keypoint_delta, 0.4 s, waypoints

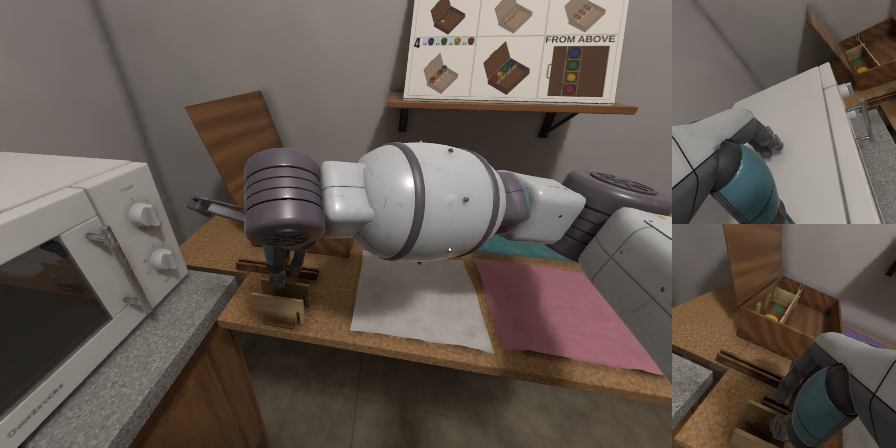R -99 339 379, -21 98 4, 19 0 98, 16, tips 21 39 153, 30 76 155, 5 76 154. L -487 117 154, 0 100 0, 20 0 -98, 119, tips 21 14 152, 30 -130 154, 6 -130 154. Base. Head -12 31. Camera 1330, 0 52 85, 100 0 0

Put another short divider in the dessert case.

R501530499500501508498500499t500500500i500500500m500499500 B500500500 E500500
